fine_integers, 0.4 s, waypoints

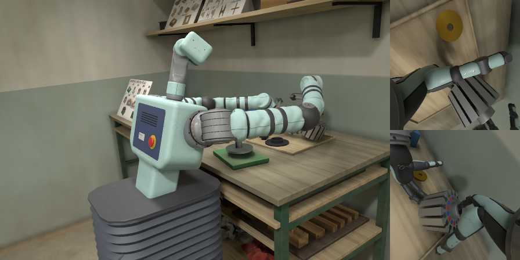R 731 -129 921, 0 0 -100, 94 35 0, 81, tips 10 -14 102, 15 71 107, 4 128 86. L 733 -46 883, 40 -91 -9, 3 -9 100, 52, tips 96 7 50, 19 -56 107, 0 -58 108. Base. Camera -405 -968 1286, 50 83 -27, 84 -53 -8
73103,-12887,92078,-17971,-25766,21,8060,984,-1352,10160,1451,7087,10676,370,12839,8552,73293,-4597,88250,16392,3399,3142,5160,9598,733,4977,1854,-5565,10686,28,-5809,10755,0,0,0

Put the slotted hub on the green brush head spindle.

72537,-11715,92616,-17844,-25873,14,7998,977,-1374,10150,1657,7064,10683,372,12870,8511,73202,-4812,88904,16318,3270,3014,3886,9576,712,4947,1776,-4800,10437,104,-5096,10568,6,-2,3
